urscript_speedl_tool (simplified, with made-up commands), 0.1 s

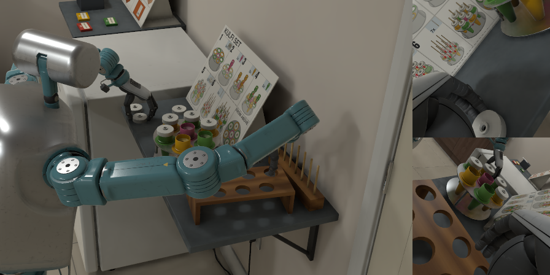R 184 923 1338, 0 100 0, -50 0 86, 48, tips 15 15 124, 21 78 125, 4 78 125. L -190 1041 1777, 0 100 0, -100 0 -7, 43, tips 15 -17 124, 21 -75 125, 4 -76 125. Base. Camera 1055, 2 53 85, 100 -3 0

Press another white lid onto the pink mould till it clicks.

right: speedl(in_tool([0.000, 0.000, 0.000, 0.00, 0.00, 0.00]), a=5)
right: rq_move(128)
right: set_thumb([0.000, 0.000, 0.000])
right: set_index([0.000, 0.000, 0.000])
right: set_middle([0.000, 0.000, 0.000])
left: speedl(in_tool([0.002, -0.005, -0.060, 0.00, 0.00, 0.00]), a=5)
left: rq_move(178)
left: set_thumb([0.000, 0.000, 0.000])
left: set_index([0.000, 0.000, 0.000])
left: set_middle([0.000, 0.000, 0.000])
set_base([0.000, 0.000, 0.00])
